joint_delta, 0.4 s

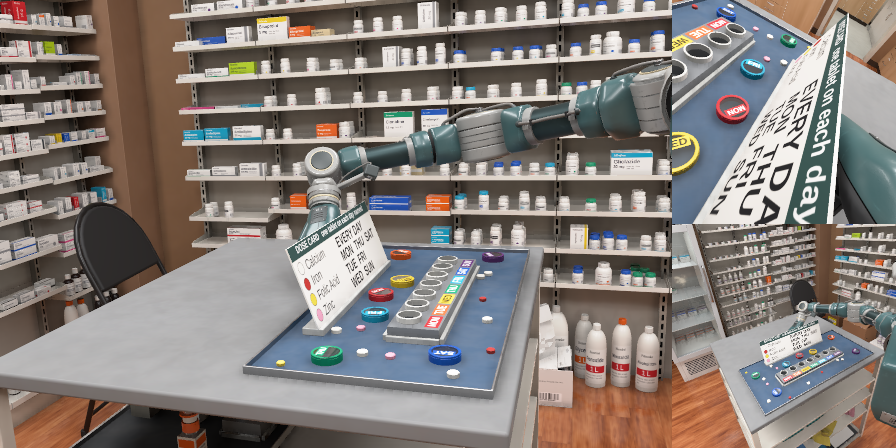R joints 73 50 -78 48 122 -81 -70, 590 -331 22, -22 10 -97, 41 91 0, 12, tips 17 28 106, 18 66 108, 7 43 74, -10 40 66, -21 39 60. Torso joints 706. Base. Camera 701 883 379, -9 -97 -21, -99 10 -5

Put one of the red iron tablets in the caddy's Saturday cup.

R496499501499500501498499t500500500i500500500m500500500r500500500l500500500 B500500500
